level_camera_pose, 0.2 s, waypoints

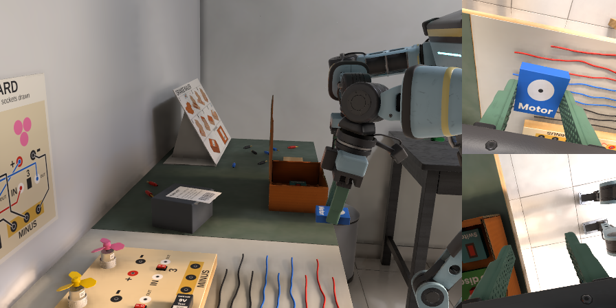R 345 336 1240, 3 98 21, 99 -1 -10, 60. L 193 315 760, -21 98 4, -17 1 -99, 49. Base. Camera 1232, 0 26 96, 100 -1 0
R586584560503598521599499490060 L548579440479598504483501401049 B500500500

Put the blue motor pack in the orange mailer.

L548575447480598505483501401047
